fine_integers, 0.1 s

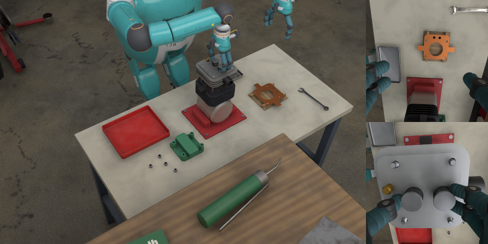R 456 -25 303, -5 0 -100, 100 -1 -5, 56, tips 0 -38 145, 12 36 147, -12 35 147. L 455 279 338, 0 -1 -100, 100 -1 0, 95, tips 0 56 145, 12 -56 147, -12 -56 147. Base. Camera 1422 -826 1374, -55 36 -75, 56 83 -1
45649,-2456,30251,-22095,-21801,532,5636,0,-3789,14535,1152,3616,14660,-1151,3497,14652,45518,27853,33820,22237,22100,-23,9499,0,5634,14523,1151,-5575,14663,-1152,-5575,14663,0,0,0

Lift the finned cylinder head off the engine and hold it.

45648,-2455,31951,-22099,-21773,537,4152,0,-1051,13746,1152,1380,14156,-1152,1378,14159,45462,27860,33861,22228,22094,-16,9457,0,5710,14537,1151,-5527,14627,-1151,-5527,14627,-4,2,0
